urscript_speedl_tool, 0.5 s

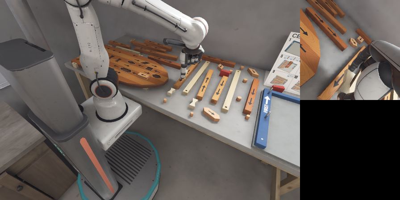R 190 457 720, 0 100 -1, 31 1 95, 42, tips 22 22 176, 21 108 178, 9 64 89, -14 61 79, -31 59 72. Base. Camera 1409, -1 69 73, 100 1 0

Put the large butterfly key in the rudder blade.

speedl(in_tool([0.195, 0.105, 0.000, 0.01, 0.00, 0.09]), a=5)
rq_move(204)
set_thumb([0.000, 0.000, 0.000])
set_index([0.000, 0.000, 0.000])
set_middle([0.000, 0.000, 0.000])
set_ring([0.000, 0.000, 0.000])
set_little([0.000, 0.000, 0.000])
set_base([0.000, 0.000, 0.000])
